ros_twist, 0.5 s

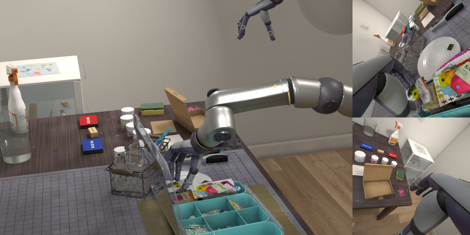R 432 -492 337, 0 0 -100, 90 -43 0, 106, tips 16 -12 136, 28 115 137, 5 116 138, -18 116 134. L 754 215 105, 30 7 -95, -47 88 -8, 37, tips 16 -25 136, 25 -79 138, 6 -78 137, -14 -75 134. Camera 777 1694 873, -1 -93 -36, -100 3 -4

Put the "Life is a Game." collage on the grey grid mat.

right_twist: {linear: {x: 0.000, y: 0.000, z: 0.000}, angular: {x: 0.00, y: 0.00, z: 0.00}}
right_gripper: {position: 0.106}
right_thumb: {thumb_x: 0.000, thumb_y: 0.000, thumb_z: 0.000}
right_index: {index_x: 0.000, index_y: 0.000, index_z: 0.000}
right_middle: {middle_x: 0.000, middle_y: 0.000, middle_z: 0.000}
right_ring: {ring_x: 0.000, ring_y: 0.000, ring_z: 0.000}
left_twist: {linear: {x: -0.033, y: -0.046, z: 0.012}, angular: {x: 0.02, y: 0.20, z: 0.16}}
left_gripper: {position: 0.022}
left_thumb: {thumb_x: 0.000, thumb_y: 0.000, thumb_z: 0.000}
left_index: {index_x: 0.000, index_y: 0.000, index_z: 0.000}
left_middle: {middle_x: 0.000, middle_y: 0.000, middle_z: 0.000}
left_ring: {ring_x: 0.000, ring_y: 0.000, ring_z: 0.000}
